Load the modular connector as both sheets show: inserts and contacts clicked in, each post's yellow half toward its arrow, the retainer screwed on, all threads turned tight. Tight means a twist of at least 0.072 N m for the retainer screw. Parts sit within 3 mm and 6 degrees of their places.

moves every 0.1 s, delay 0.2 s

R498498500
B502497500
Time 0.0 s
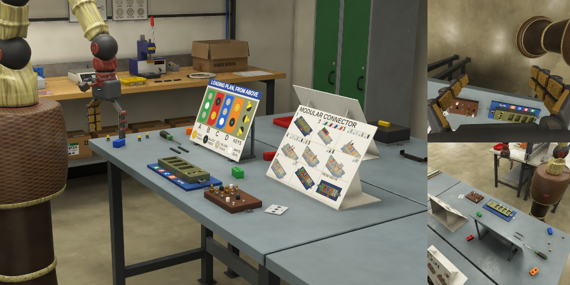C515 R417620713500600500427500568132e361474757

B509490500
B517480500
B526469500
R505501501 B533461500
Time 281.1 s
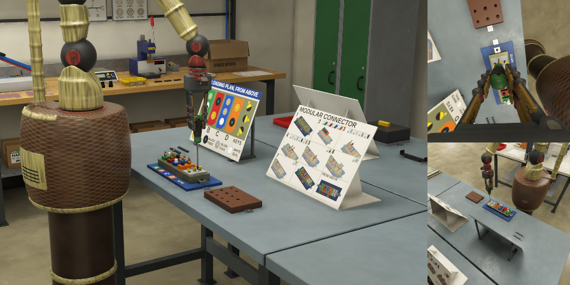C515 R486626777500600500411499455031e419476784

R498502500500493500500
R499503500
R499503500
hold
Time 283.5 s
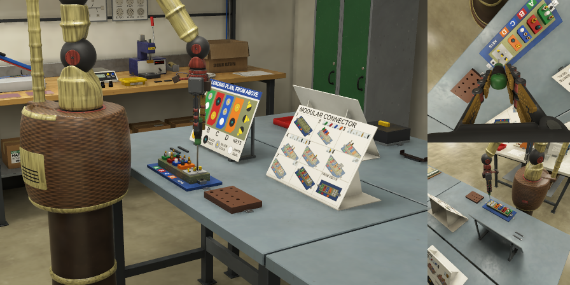C515 R486627777500600500527500596031e421476784

R498502500500561499500
R498502500500561499500
R498502500499561499500
R498502500500561499500
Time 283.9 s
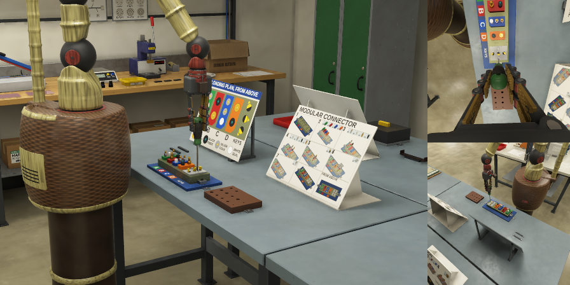C515 R486627776500600500591500543031e421476783

R498502500500561499500
R498502500500559499500
R498502501500549499500
R498501501500536499500
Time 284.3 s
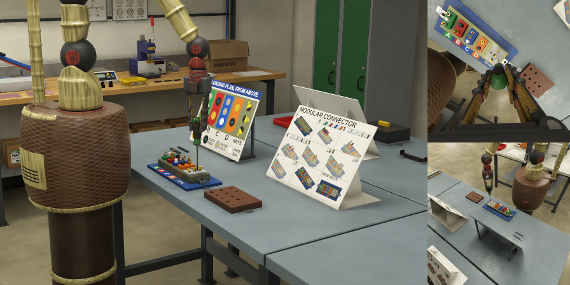C515 R486627777499600500591501460031e421476783

R498499500500520499500
R498497500
R498495500
R498494500500499499500
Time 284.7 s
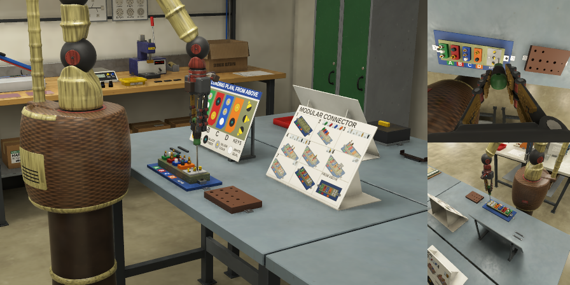C515 R485627777499600500566500425031e421476783

R499494500500488499500
R498497500500475500500
R499498500500459500500
R499499500500448500500
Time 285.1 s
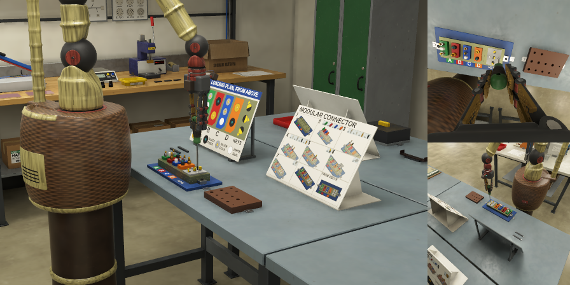C515 R485626777500600500574500433031e419475784

R499498499500442500500
R499498499500441501500
R499498500500440500500
R499498500501440500500
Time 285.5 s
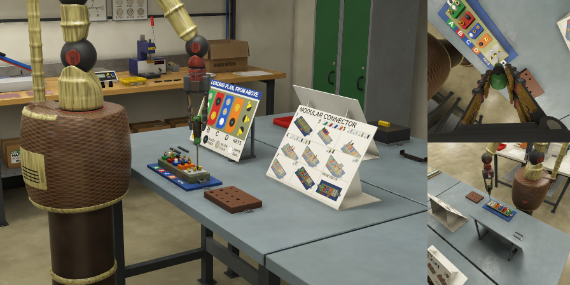C515 R486626777500600500600500500031e419475784

R498498500501440500500
R499498500500440500500
R499498500500440500500
R499498501500440500500
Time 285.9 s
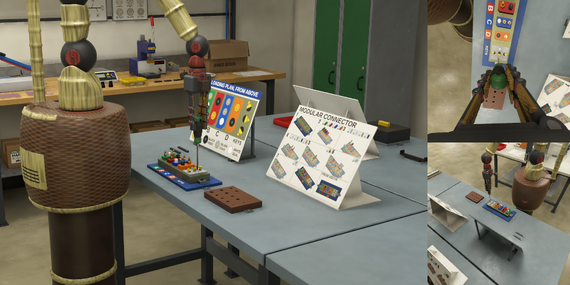C515 R486626777500600500565500576031e420475783

R499498501500441500500
R498498500500440500500
R498498500500440500500
R498498500501440500500
